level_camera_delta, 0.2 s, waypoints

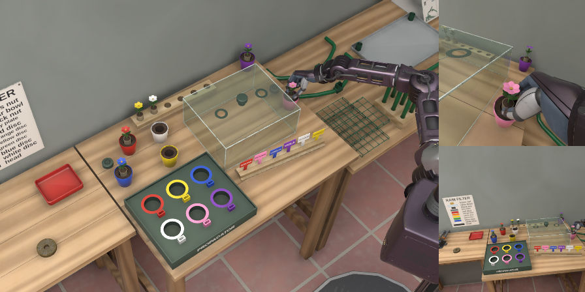R 292 1443 1317, -40 87 -29, -60 -1 80, 10, tips 12 23 105, 13 55 105, 6 37 59, -8 35 52, -18 33 47. Base. Camera 1511, 2 80 60, 100 -3 0

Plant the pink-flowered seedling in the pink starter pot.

R500500500500500500508t501493500i500507500m500500501r500499501l500500500 B500500500
